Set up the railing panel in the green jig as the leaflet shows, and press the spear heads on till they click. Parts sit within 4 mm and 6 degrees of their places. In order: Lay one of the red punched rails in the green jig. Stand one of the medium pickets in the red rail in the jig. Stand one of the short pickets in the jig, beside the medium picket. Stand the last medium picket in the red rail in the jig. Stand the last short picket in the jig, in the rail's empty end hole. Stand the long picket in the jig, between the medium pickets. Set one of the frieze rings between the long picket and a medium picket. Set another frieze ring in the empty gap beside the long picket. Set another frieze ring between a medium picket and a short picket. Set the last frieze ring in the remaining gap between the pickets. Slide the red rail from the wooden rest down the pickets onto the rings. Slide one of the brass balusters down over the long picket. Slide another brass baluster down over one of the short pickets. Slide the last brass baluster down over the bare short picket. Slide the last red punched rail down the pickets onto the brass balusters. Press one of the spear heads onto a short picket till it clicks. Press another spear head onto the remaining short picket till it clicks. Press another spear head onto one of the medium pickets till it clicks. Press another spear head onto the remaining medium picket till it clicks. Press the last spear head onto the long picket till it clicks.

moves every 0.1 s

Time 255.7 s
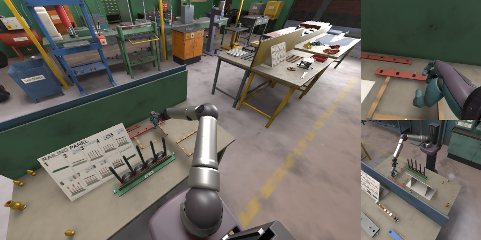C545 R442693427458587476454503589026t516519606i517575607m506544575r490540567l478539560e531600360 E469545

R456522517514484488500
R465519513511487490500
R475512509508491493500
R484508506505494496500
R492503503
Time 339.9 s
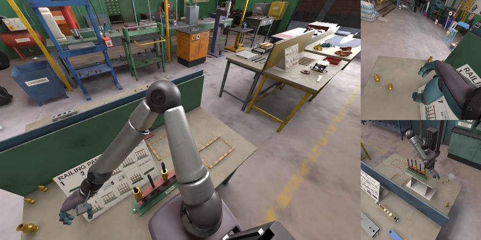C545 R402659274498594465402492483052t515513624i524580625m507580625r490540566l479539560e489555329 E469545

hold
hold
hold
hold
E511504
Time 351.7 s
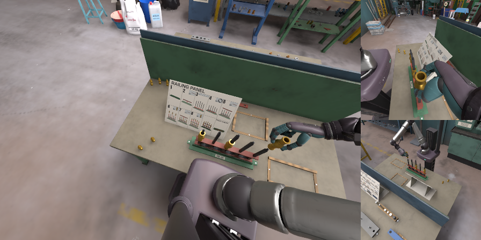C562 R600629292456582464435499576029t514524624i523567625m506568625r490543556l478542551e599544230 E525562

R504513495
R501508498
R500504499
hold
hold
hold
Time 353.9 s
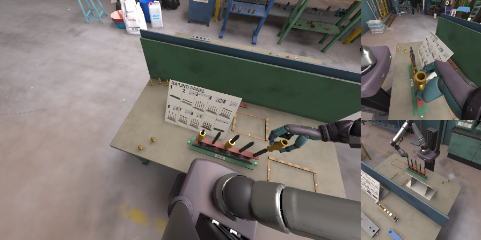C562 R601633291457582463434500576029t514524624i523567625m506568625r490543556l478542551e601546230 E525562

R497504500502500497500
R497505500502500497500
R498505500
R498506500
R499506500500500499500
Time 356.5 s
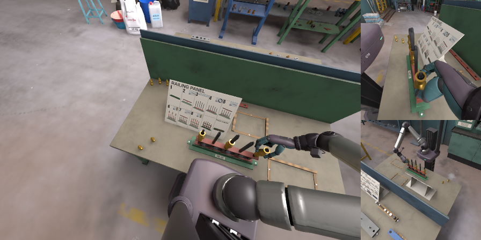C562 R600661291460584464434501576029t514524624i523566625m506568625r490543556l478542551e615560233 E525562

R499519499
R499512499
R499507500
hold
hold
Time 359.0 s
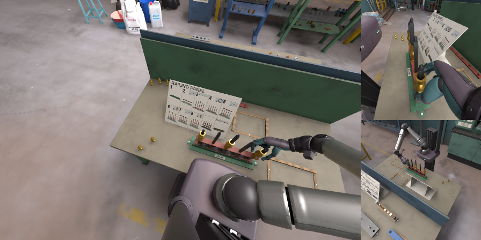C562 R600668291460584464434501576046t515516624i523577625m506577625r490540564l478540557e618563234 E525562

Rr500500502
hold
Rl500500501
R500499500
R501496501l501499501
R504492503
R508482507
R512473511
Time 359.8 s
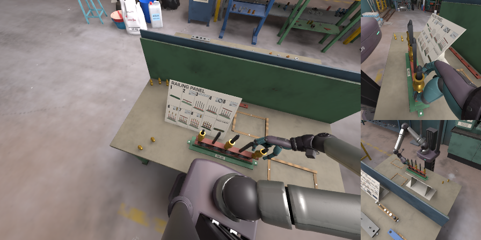C562 R601666292460584464434501575046t515516624i523577625m506577625r490540566l479539560e617562234 E525562

R515466513
R514465513
R510472510
R506480506
R502490502
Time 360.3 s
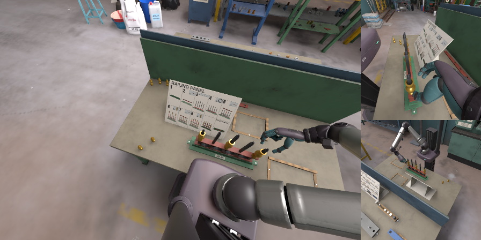C562 R607653297460584464434501576046t515516624i523577625m506577625r490540566l479539560e614558236 E525562

hold
hold
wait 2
Rt500497501i499505501m500495498
Rt500488502i497515502m499482487
Rt500478500i495522500m499470469
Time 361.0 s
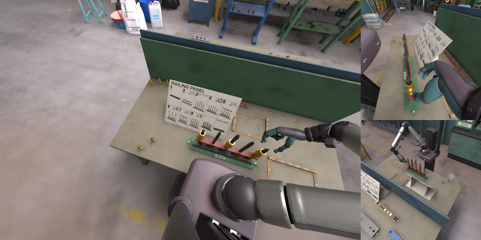C562 R607652297460584464434501576050t515511625i522584627m505569621r490540566l479539560e614557236 E525562

Rt500477498i494521497m500476460
Rt500484497i495513497m501487469
Rm501496482
Rm501499492
hold
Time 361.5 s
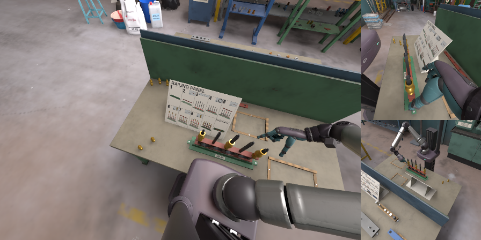C562 R607652297460584464434501576072t515488623i516606624m506543576r490540566l479539560e614557236 E525562

R499499501501499500500t500512502i499494502
R499501504502499499500t500516500i499489501m500500499
R499503510503498499500t500515498i500488501
R498507519505498498500t500510492i500489496
R498510529508496496500i500491493
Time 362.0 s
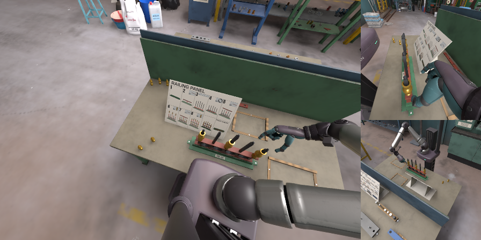C562 R607653300461585466433500575049t515505622i515593625m506544574r490540566l479539560e615559237 E525562

R497515540511495495500i500494493
R496519550514494493500t501507500i501491497m500500499r500500499l500500499
R495522557516493492500t501500500i500500498m500499500r500500501l500501500
R494524561517493491500t499499499m500500501r500500501l500500501
R494524563517493491500t499497499m500500501l500500501
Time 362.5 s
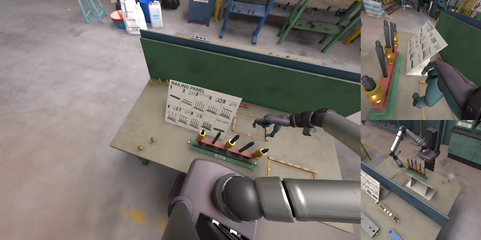C562 R606661320471593479427493568037t516511617i515582618m506543574r490540566l479539559e621567247 E525562

R493525563517493491500
R493525563518493490500
R492526562518493490500
R491526562517493489500
R491527562517493489500
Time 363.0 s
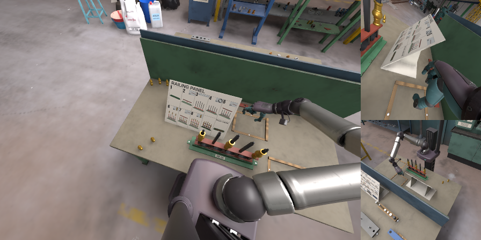C562 R604673350487599502418488556040t515509617i515585617m506544575r490540566l479539560e626579262 E525562

R490527563517493488500
R490527562517493488500
R489527562517492487500
R488527561516492487500
R487526560516492487500
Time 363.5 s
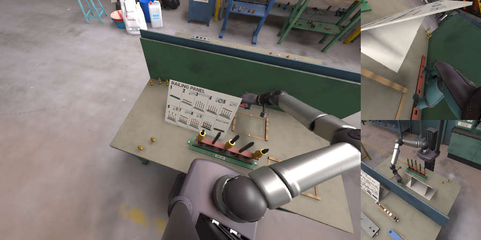C562 R601685378502597525410491543040t515509617i515585617m506544575r490540566l479539560e625593280 E525562

R487524556515492487500
R489520548513493488500
R491516538511494490500
R494511526508496493500
R495507516505497496500
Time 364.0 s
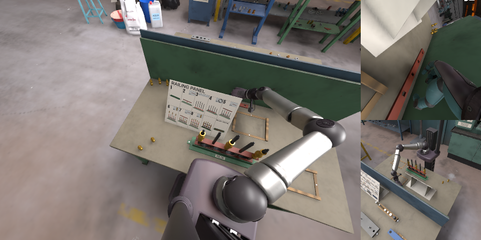C562 R597694398514590542406499533040t515509617i515585617m506544575r490540566l479539560e620604293 E525562

R497503508503499498500
hold
hold
hold
hold
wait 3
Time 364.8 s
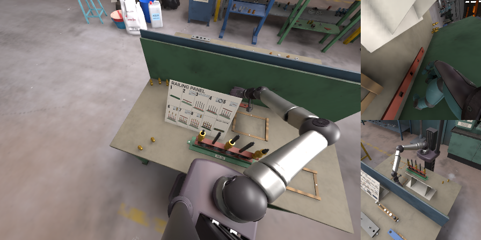C562 R596694401515588545405499532040t515509617i515585617m506544575r490540566l479539560e620606294 E525562

R500504499
R500510499
R500519498
R500524498
R500524498
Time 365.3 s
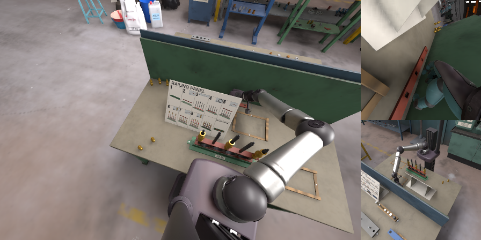C562 R596701401515588545405499532040t515509617i515585617m506544575r490540566l479539560e620610295 E525562

R500521499
R500515499
R499511499
R500506499
R499506499t501500500
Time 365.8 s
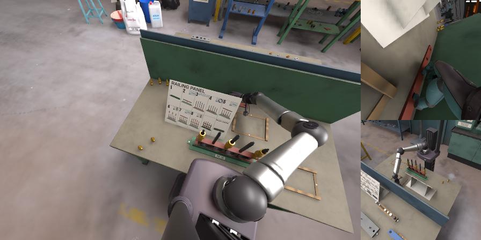C562 R596706401515588545405500533040t513509616i515585617m506544575r490540566l479539560e619614296 E525562

hold
R499505500500499501500
Rt503499500
Rt504499501
R499504500
Rt504499501
R501504498
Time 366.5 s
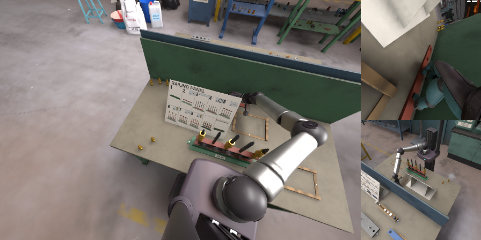C562 R597706401516588545405500532040t514509616i515585617m506544575r490540566l479539560e619614296 E525562

R502504496t504499501
R505504492
R508504487t505498502
R513504481t506497502
R517504477t507495501
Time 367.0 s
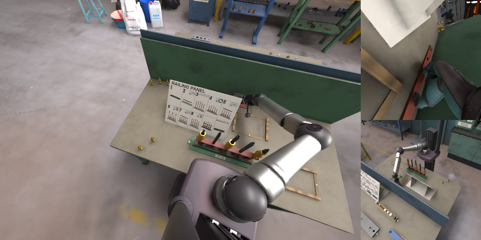C562 R599706397515588545405500532038t513512616i515585617m506544575r490540566l479539560e621614293 E525562

R518504475t507494501
R519504475t508494501
R517504477t508493501
R514504480
R510504485t509493500
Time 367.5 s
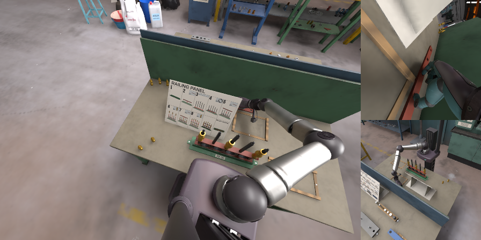C562 R606706389515588545405500532040t513509617i515584617m506544575r490540566l479539560e626613285 E525562

R507504489i501500501
R505504493
hold
hold
R502502497
R502498497t508495500i501501500
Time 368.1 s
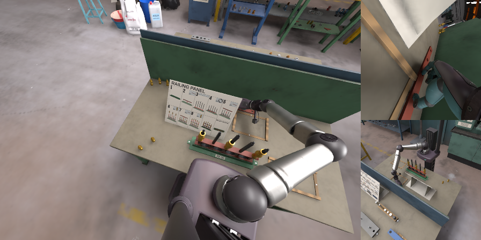C562 R607706387515588545405500532040t516509616i515584618m506544575r490540566l479539560e627613283 E525562

R501491497499501501500
R500482497499502502500
R499470497498505504500t503497500i499500500
R498460498497509506500t498501500
R497454499494515508500t494504500
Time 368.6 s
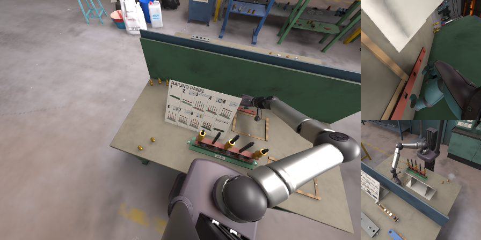C562 R607698386514590542407497537045t522505616i515585618m506544575r490540566l479539560e627606281 E525562

R495453499491520510500t494504500
R494455499489526513500
R493458498488530515500t498501500
R494463499488533516500
R494468500489534516500
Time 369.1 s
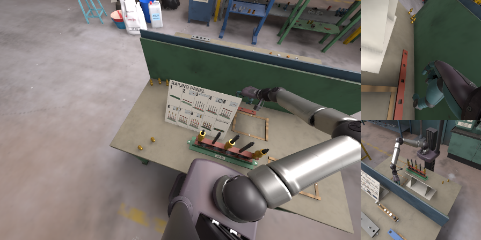C562 R604678385507597521433489573040t515509616i515585618m506544575r490540566l479539560e622585281 E525562

R494474501489534515500
R494479502490535515500
R493485503491535516500
R494490504493536516500
R494496505494535517500
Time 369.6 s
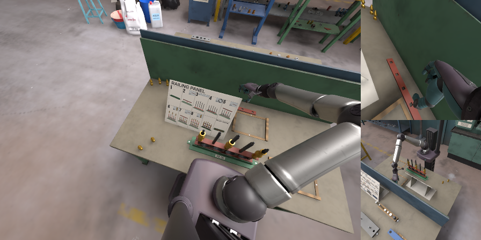C562 R601671386491599508481490598040t515509616i515585618m506544575r490540566l479539560e612570285 E525562

R494502505495534517500
R494511506496532516500
R495521505497528514500
R496530504498523511500
R497538503499517509500
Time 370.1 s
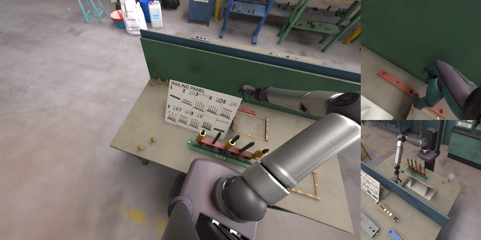C562 R599678389473596511525496597040t515509616i515585618m506544575r490540566l479539560e607568292 E525562

R497543502500511506500
R498544501500506503500
R499539500
R500532499
R500523499
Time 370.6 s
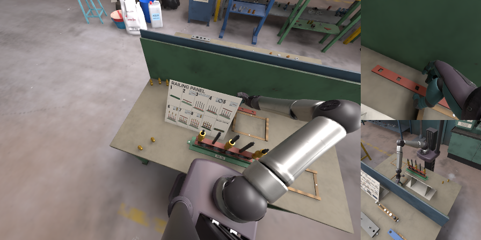C562 R598694389470594512532498595040t515509616i515585618m506544575r490540566l479539560e612582296 E525562

R500515499
R499508499
hold
hold
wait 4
R500503500500501500500t500505493i500495493
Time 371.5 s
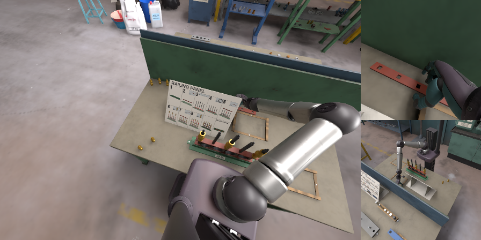C562 R598698389470595512532498595040t515509616i515584617m506544575r490540566l479539560e613586296 E525562

R501508500
R501516500500502500500t501504493i501496493
R501522501501502500500t501504496i501496496
R500524500i501496497
R500522500t500503499i500498500m500500499r500500499l500500499
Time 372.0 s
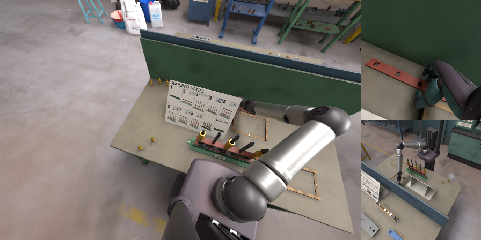C562 R598706390470594514534497594028t516517607i516576608m506544575r490540566l479539560e615592297 E525562

R501516500500501500500t501511497i502491497m500500497r500500497l500500498
R500511499t500501500i500499500m500500499r499500500l501500500
Rt500498500m500500501r500500501l500500501
R500502499i499504501l500500501
hold
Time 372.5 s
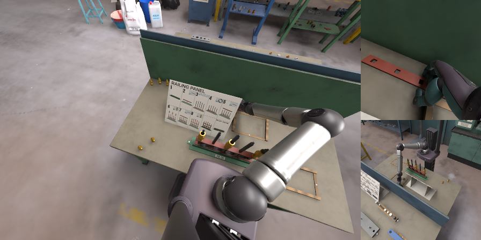C562 R598710390470594514535498594025t517520606i516575608m506544574r490540566l479539560e615597298 E525562

Rt499497501
hold
Rt500503500i501495500
hold
Ri501495500
Rt500503500i501495500
